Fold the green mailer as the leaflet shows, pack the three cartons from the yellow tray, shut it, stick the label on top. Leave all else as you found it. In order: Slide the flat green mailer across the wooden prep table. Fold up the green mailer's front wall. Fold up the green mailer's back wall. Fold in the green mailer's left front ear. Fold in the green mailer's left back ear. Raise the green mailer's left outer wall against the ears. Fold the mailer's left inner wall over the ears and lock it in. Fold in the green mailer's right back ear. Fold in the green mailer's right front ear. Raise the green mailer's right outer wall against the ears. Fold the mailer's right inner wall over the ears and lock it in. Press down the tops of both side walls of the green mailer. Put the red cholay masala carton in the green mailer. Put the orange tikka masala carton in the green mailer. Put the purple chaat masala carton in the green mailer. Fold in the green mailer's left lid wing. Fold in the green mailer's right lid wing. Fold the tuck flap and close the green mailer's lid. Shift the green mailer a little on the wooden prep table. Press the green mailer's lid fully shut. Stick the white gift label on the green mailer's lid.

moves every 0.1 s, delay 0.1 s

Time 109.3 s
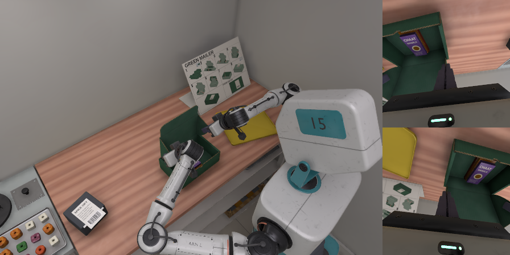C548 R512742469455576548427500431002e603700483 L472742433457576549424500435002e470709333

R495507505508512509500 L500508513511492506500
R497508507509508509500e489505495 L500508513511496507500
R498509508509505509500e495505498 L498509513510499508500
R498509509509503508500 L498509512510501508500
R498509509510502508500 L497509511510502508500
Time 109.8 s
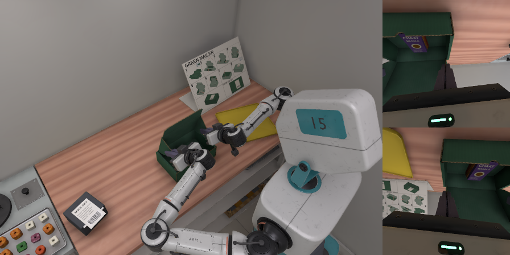C548 R511746473453557567416496445002e596703480 L472746440442557558431504428002e471716338

R498510509510502508500 L496509512510503508500
R498510509510501507500 L495509512509503508500
R498510510511499506500 L494509512509504509500
R498510511511498506500 L494509512508505510500
R498509511510498505500e501506500 L494508511507506509500e502508497
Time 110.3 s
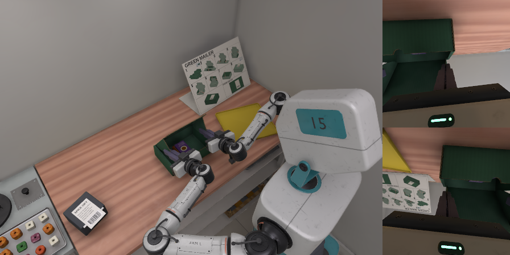C548 R510751478447534577417495445002e595709480 L469751447438534571426506433002e472725335

R498508511509497503500 L494507511505506508500e501507494
R498506509506498502500 L495505509503505506500e502507496
R499504506503499501518 L497503506501503504500e501503498
R499503503502499500500 Le500501500
R499502501 L499501501500500501500
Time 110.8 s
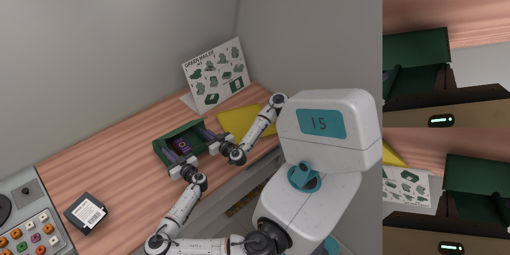C548 R509754483443521580419499442002e595711480 L466754451441521578420501440002e473730331

hold
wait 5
L499500500
hold
hold
R504499495
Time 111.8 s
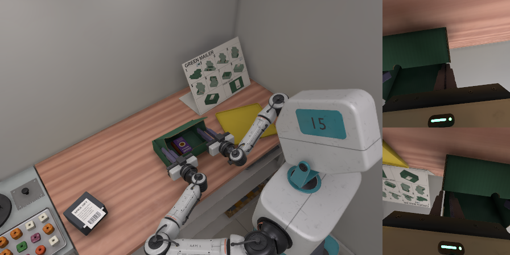C548 R509754483443521579419499442020e595712480 L466754451442521578420501440002e473730331

R508497488 L499500500
R514495480
R519492475500500500538
R522488482500498497500e504492502
R524483494500495493500e518479509 Le500500500
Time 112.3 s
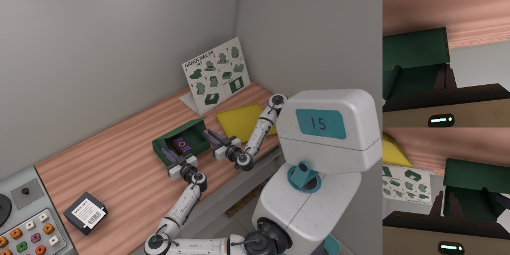C548 R516751473442522579419500441020e594713479 L466754451441521578420501440002e473730331

R526477510501492488500e542469516
R525473521502489484500e562462517
R518473522502487482500e566461510
R510476518502487481500
R499478513502486479500
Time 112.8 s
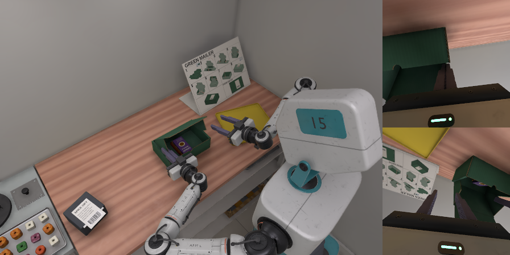C548 R528738481436536568436522427058e619695486 L466754451441521578420501439002e473730332

R491479510502485478500
R487480508502484478500
R487480507502484478500
R488480507502484477500
R488480507502484477500
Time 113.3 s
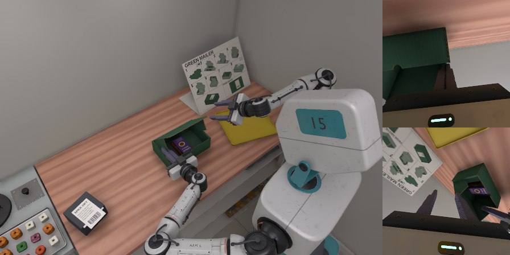C548 R523726486439560551474545415058e633681483 L466754451441521578420501440002e473730332

R489481507502484477500
R489482506502484477500
R484484499502484478500
R478489491502485479500
R471496481503485479500
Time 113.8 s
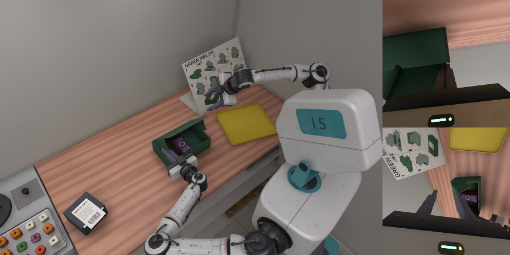C548 R515716488456582537522549416058e620671478 L466754451441521578420501439002e473730332

R467501474503485480500e439490471
R471505472502488484500
R479508474502492488500
R489512478501495494500
R497515481
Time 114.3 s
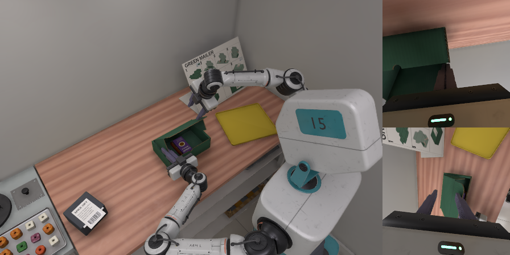C548 R500718473476592532554540426058e591668464 L466754451441521578420501440002e473730332

R502519484
R502523487
R500527492e500505504
R498528498
R496527504
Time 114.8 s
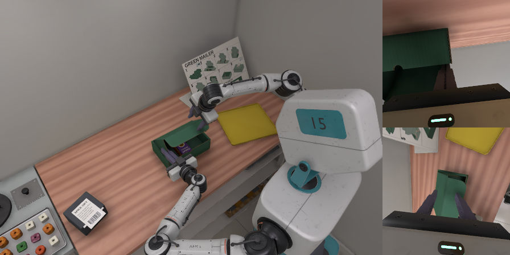C548 R502729467477592533555540427058e590670464 L466754451441520578420502440002e473731331

R493525507
R492520509
R492517510
R494512510
R496509507500500501478
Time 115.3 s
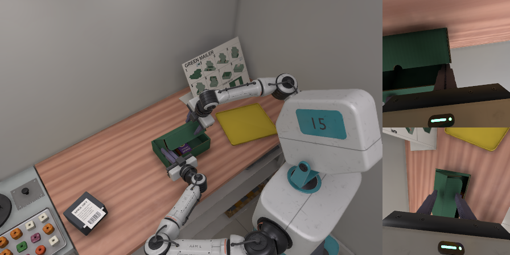C548 R498739471477592532555539426058e587675466 L466754451441520578421501439002e473730331

hold
R498502503
hold
hold
R500502501500501500500
